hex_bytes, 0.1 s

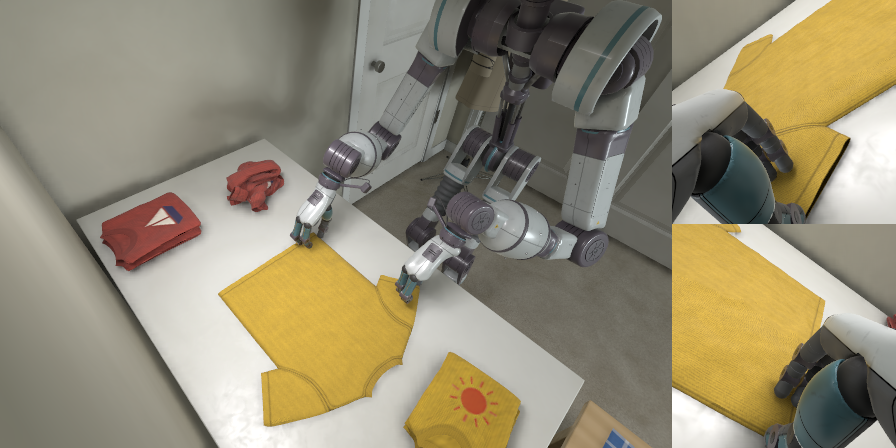R -21 817 708, 0 100 0, -73 0 -68, 30, tips 21 33 153, 30 83 154, 6 84 154. L 248 812 543, -1 100 0, 73 1 68, 36, tips 22 -30 153, 30 -86 155, 6 -86 154. Base. Camera 841, 4 73 68, 100 -5 0

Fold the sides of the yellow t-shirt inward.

7FC7FA811800800800BF08008008008008008008008008007F67FD812800800800B2B800800800800800800800800800800800800
